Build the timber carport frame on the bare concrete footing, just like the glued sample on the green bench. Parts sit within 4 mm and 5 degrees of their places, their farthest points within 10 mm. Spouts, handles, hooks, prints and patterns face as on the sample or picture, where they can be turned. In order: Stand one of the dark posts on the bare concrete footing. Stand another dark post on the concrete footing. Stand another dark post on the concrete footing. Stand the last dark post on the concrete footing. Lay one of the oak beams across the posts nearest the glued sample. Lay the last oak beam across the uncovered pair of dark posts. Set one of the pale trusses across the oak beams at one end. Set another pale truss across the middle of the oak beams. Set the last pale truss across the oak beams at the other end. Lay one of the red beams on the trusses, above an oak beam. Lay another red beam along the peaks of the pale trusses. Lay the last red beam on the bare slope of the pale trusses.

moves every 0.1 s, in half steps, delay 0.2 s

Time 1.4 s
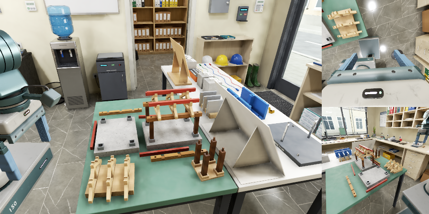C529 R426580332500600500497500400110e348509370

hold
B505500498
B518500494
B534500487
B545499483
B547499482
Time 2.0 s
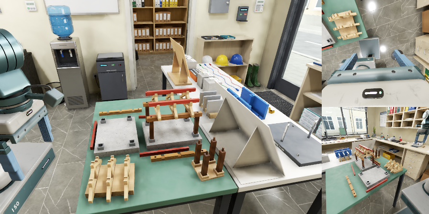C529 R429579331500600500496500400110e351509370

B540499485
B526500491
hold
hold
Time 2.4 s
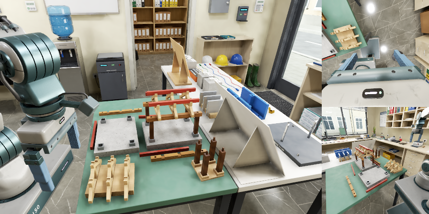C529 R447580325500600500491500400110e370509368

hold
hold
hold
hold
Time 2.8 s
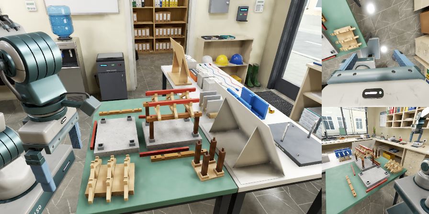C529 R447579325500600500491500400110e372509368

R513504510500498500460
R532512521500496500460
R554520534500494500460
R571526545500494500472
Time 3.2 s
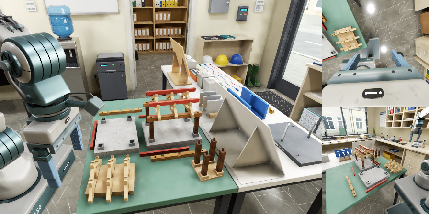C529 R449580327500600500492500400080e372509368

R586532555500492500500
R594536560500490500500
R596536562501490498500
R596534562501490498500
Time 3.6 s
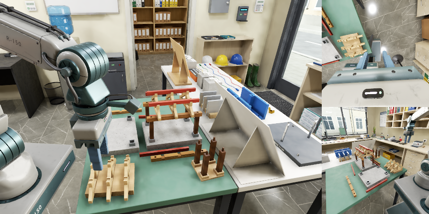C529 R465586337499600500498500400042e383510365

R594534560500490500500
R596536562500490500500
R596536562501490498500
R594536560499490497500
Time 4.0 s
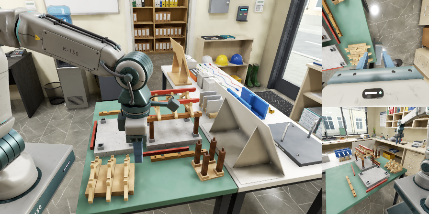C529 R486594350499600500505500400042e400514364

R593536562499490497500
R595536563501490498500
R596534562500490500500
R595534559500490500500
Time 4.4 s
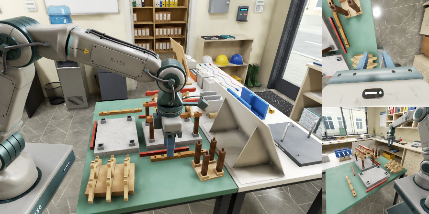C529 R507602364500600500513500401042e419523365

R594536560501488498500
R593538559501490498500
R584538554499492497500
R570540546498492499500
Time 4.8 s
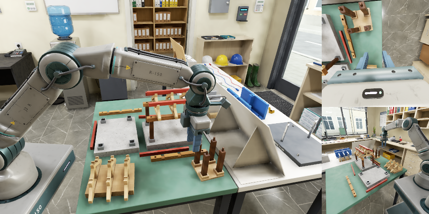C529 R528609377499600500521500402042e439538369

R549536531500494500500
R529534517
R513524505
R502518501
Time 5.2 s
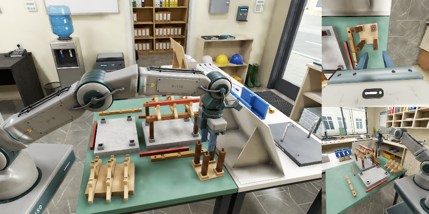C529 R541618385499600500525500403042e454558375

hold
hold
hold
R500500500
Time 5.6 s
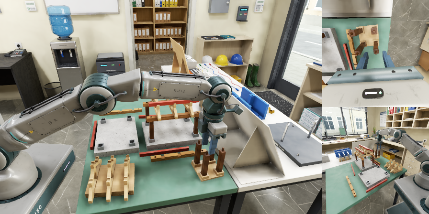C529 R542621386499600500525500403042e455561376

R500502500
R499510497
R499520497
R499530497
R498540499
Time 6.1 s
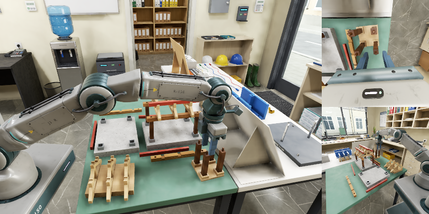C529 R542622385499600500525500403042e455561376

R498542499
R501538498
R501528498
R500520500
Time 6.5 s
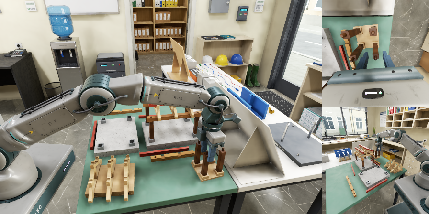C529 R542631385499600500525500403042e455561375

R499512502
R500506500
R500502500
hold
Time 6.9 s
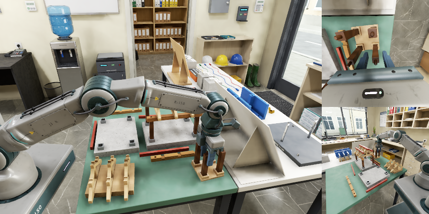C529 R542635385499600500525500403042e456563375

R498500499500500500460
R500500500500500500460
R500500500500500500463
hold
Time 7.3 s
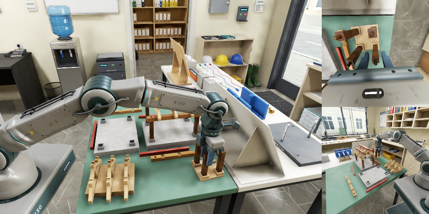C529 R542635385499600500525500403021e456563375

hold
hold
R500486500
R497472501
R491456504
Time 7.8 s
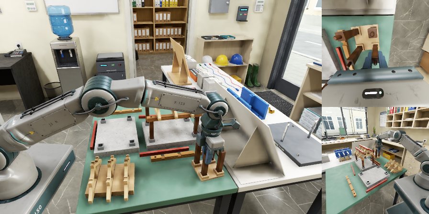C529 R542635385499600500525500403017e456563375

R481448512
R454450526
R427456541500502500500
R408466553500504500500
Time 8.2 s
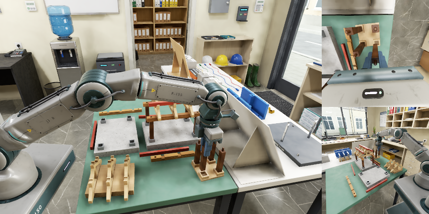C529 R539625387500600500525500403017e454558376

R398476558500504500500
R395482559
R393480560499504502500
R392482561
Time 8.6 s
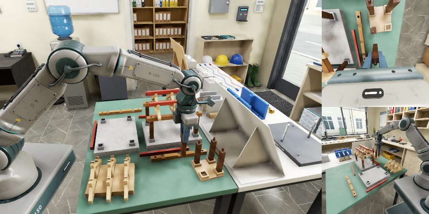C529 R519619399500600500523500403017e439538379

R393484560502502501500
R393484560502504501500
R394482561
R397484560499502502500
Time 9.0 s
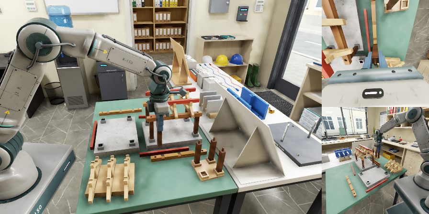C529 R495615412500600500521500402017e422525382

R406488553499502502500
R423498543
R443508534502502501500
R464516521
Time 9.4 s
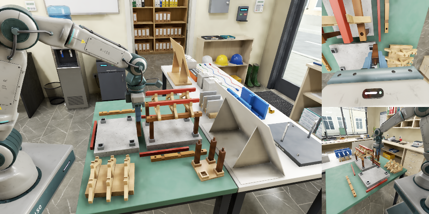C529 R474613424500600499519499402017e407518384

R482520510
R494520503
R499518502
R500514500
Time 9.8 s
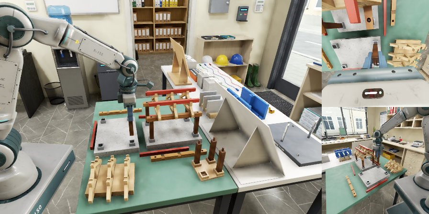C529 R467616428500600500518500402017e403516385

R501510498
hold
hold
hold
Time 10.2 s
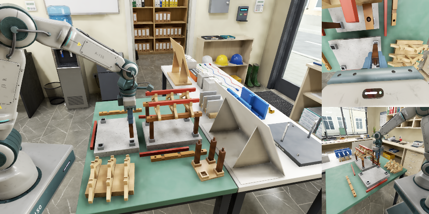C529 R467619428500600500518500402017e404517386

R498508499
R499518497
R499526497
R499526497
R498518499
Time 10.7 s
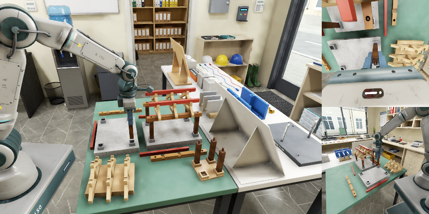C529 R467621428500600500518500402017e405517386

R500510500
R500510500
R501512498
R501514498
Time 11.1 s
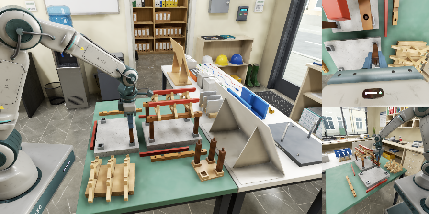C529 R467625428500600500518500402017e407518387

R500516500
R500514500
R500510500
R498506499
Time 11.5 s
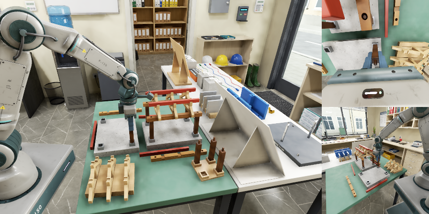C529 R467628428500600500518500402017e408519387

hold
hold
R500500500500500500525
hold
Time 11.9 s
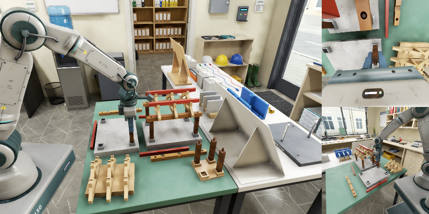C529 R467630428500600500518500402017e409519388

hold
hold
hold
hold
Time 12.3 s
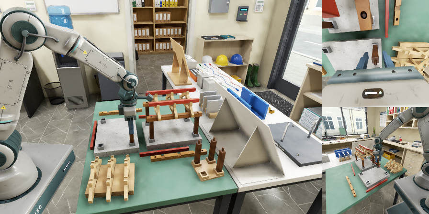C529 R467630428500600500518500402042e409519388

hold
hold
R501484498
R503466499
R509450496
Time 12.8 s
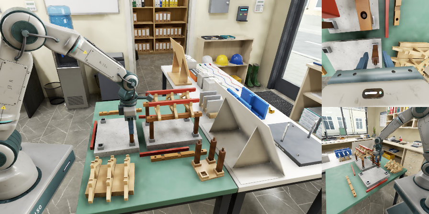C529 R467629428500600500518500402042e409519388

R517442494
R530444488
R545452483500498500500
R560462477
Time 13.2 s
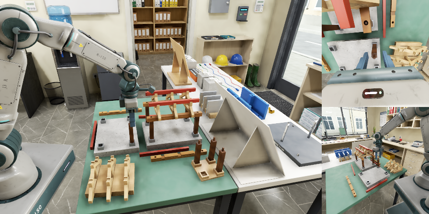C529 R470618427500600500518500402042e406517385

R572470473499498502500
R585480467500496500500
R596488464500496500500
R602496461500496500500
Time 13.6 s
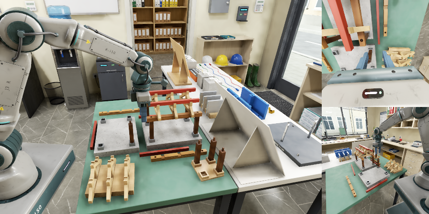C529 R483610421499600500520500402042e410519384

R607502461
R607506461498496499500
R605508460
R605510460501496498500
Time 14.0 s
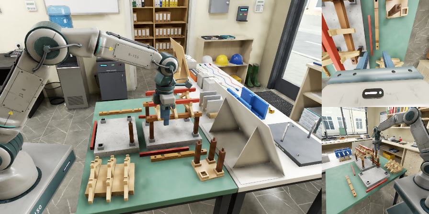C529 R506610413499600500522500403042e425527384

R605514460501496498500
R592522466
R574530474501498498500
R547530484
